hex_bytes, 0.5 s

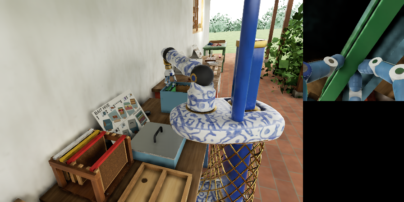R 131 458 1438, 5 100 -5, -92 7 40, 17, tips 0 -22 147, 10 9 144, -10 9 144. Base. Camera 649, -3 38 92, 100 8 0

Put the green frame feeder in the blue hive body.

7FD80A896800800800C5580074183C8CE87584C72387D850800800800
